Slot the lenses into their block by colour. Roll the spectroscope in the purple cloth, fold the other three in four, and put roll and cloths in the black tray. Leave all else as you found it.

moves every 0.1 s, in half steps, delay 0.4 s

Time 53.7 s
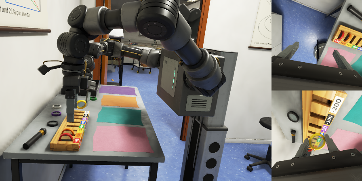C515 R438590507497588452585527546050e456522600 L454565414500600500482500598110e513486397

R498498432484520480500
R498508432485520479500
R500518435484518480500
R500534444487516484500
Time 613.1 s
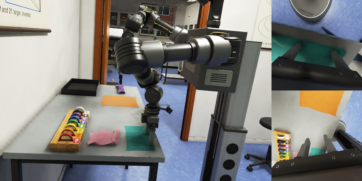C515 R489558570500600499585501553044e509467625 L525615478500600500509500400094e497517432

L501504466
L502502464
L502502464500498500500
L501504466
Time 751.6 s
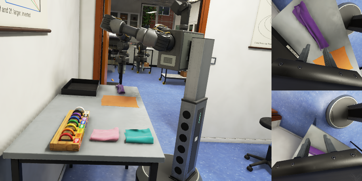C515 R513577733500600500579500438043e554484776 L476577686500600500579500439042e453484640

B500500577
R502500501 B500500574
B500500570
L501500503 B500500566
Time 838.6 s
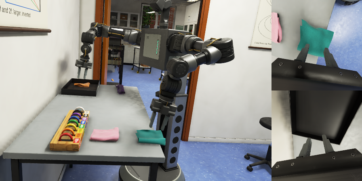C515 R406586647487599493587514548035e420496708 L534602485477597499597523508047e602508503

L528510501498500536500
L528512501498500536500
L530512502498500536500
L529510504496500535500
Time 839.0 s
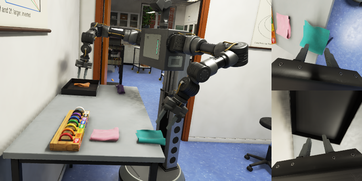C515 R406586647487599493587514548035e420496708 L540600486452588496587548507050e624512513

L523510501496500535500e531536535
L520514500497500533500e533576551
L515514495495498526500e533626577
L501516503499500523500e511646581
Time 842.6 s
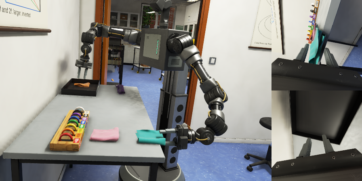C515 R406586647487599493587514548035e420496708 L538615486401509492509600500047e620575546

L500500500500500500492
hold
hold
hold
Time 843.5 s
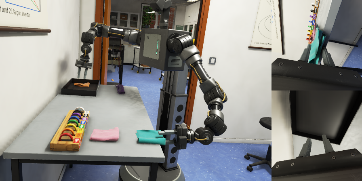C515 R406586647487599493587514548035e420496708 L537614485401509492509600500036e620575546

hold
L501500503500500500471
hold
L500500500
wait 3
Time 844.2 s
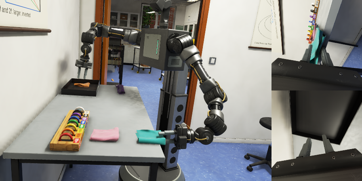C515 R406586647487599493587514548035e420496708 L537614486401509492509600500029e620575546

hold
hold
hold
hold
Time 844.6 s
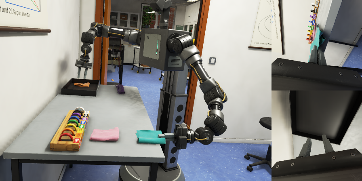C515 R406586647487599493587514548035e420496708 L537614486401509492509600501003e620575546

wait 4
L500494500499500491500
L500486500502500481500
L499480502502498475500e521494513
L501478503504498471500e520492509
L502476501503500468500
L500476500503500468500
L498476499503500468500
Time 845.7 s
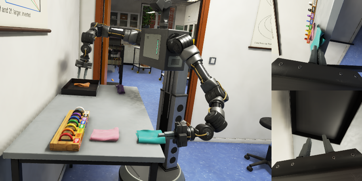C515 R406586647487599493587514548035e420496708 L536612485402518492518598501003e622574547

L497476501503500468500
L496476498503500468500
L498476499503500468500
L497476501503500468500
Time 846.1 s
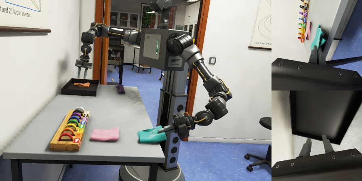C515 R406586647487599493587514548035e420496708 L536607486409540492540592503003e626571547

L497474501503502468500e491454449
L496472500504502469500e486448442
L492468499504500469500e487428434
L489466500503500468500e483406428
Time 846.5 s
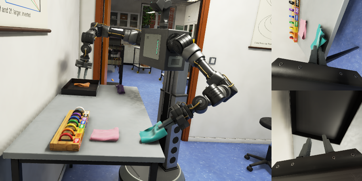C515 R406586647487599493587514548035e420496708 L536602486421561493561579505003e629563540

L487464501503500468500e476388424
L487460501503500468500e464368422
L485458500503500468500e453346426
L476458505504500471500e437360439
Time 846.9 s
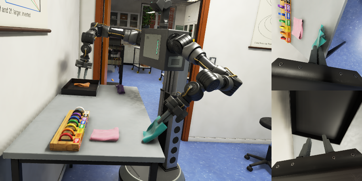C515 R406586647487599493587514548035e420496708 L535596486437577495577563506003e627551528

L467460510504500476500
L461458514502500481500e429406463
L454458522501502483500e426428471
L450458525501502487500e424446479
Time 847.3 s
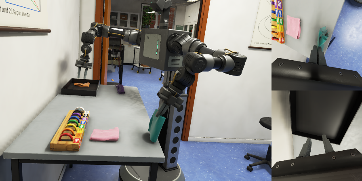C515 R406586647487599493587514548035e420496708 L531588486457590496590543507003e620523512

L450462525503500488500e429458483
L450468531501498492500e434472487
L451478540501496494500
L454486548501494498500
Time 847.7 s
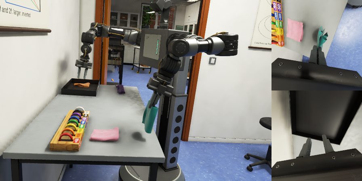C515 R406586647487599493587514548035e420496708 L522579489470595497595530507003e604502503

L454492552499494502500
L455496555501494503500
L455496555501494503500
L455496555499492502500
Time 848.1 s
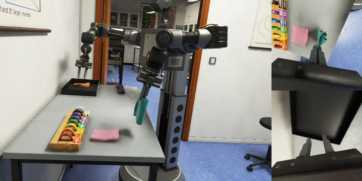C515 R406586647487599493587514548035e420496708 L512573497476597497597524510003e589494500

L454496557499492502500
L454496557502494501500e434476507
L454496557502494501500
L453494554499494502500
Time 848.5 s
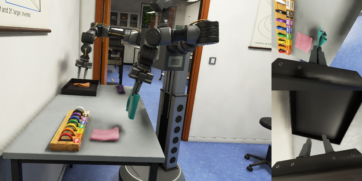C515 R406586647487599493587514548035e420496708 L502572509475597496596526514003e579491500

L455496555499494502500
L455496555499492502500
L454498557501492503500
L456498557501492503500e429482524
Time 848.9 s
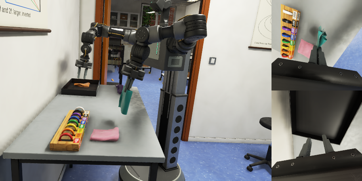C515 R406586647487599493587514548035e420496708 L492571521474596494594526520003e565486501

L460498559499492502500
L462498560498492504500
L462500560498492504500
L460500559498492504500
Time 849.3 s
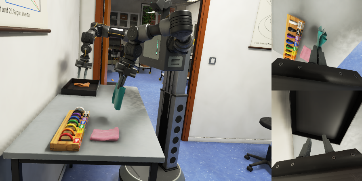C515 R406586647487599493587514548035e420496708 L482571533473596493593528525003e549483505

L460498559498492504500
L460498559498490504500e432484547
L462500560498490504500
L462500560498492504500
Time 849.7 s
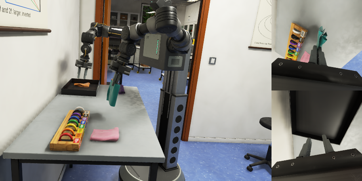C515 R406586647487599493587514548035e419496708 L474571546472595490590530530003e533480511

L462500560500492504500
L460498559500492504500
L460498559498492504500e443484567
L460500559498492504500e445482574
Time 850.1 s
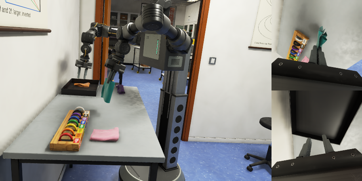C515 R406586647487599493587514548035e419496708 L465571559470594486587533536003e518477522

L462498558498490504500
L467500551499492502500
L474500541499494502500
L487500521
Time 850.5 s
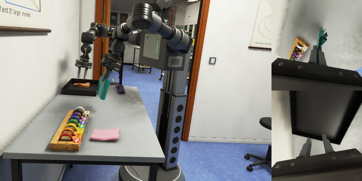C515 R406586647487599493587514548035e420496708 L456570571468593484584536541003e505476535

hold
hold
hold
hold
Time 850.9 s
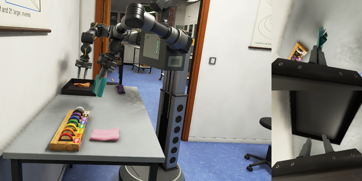C515 R406586647487599493587514548035e419495708 L450570582468593481581537545003e496475547

hold
hold
hold
hold
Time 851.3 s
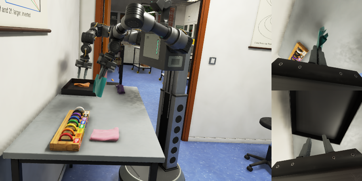C515 R406586647487599493587514548035e419495708 L450570582467593482581537545003e496476548

hold
hold
hold
B500500499
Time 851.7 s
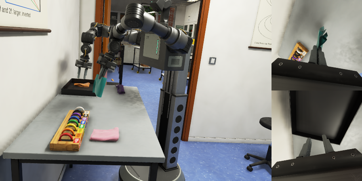C515 R406586647487599493587514548035e419495708 L450570582467593482581537545003e496476548

B500500490
B500500476
R500500504 L498498504 B500500459
L497498507 B500500446
B500500436
R500500504 B500500432
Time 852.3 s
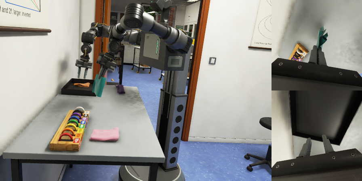C515 R406586650487599494588514546035e420495709 L449571583467593482582537544003e495476549

L502500501 B500500430
B500500432
B500500440
B500500450
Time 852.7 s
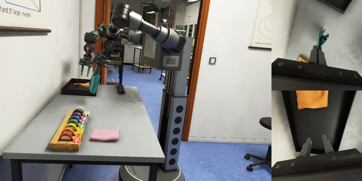C515 R406586676486599496594514530035e429495730 L437570604465593488588537529003e479476560

B500500463
R500500496 L500500496 B500500479
hold
R499498493 L501500494
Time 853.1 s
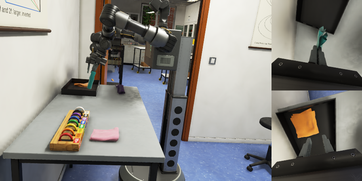C515 R413586706486599498598514512035e446496755 L429570629463593495592537511003e460476578

hold
hold
hold
hold
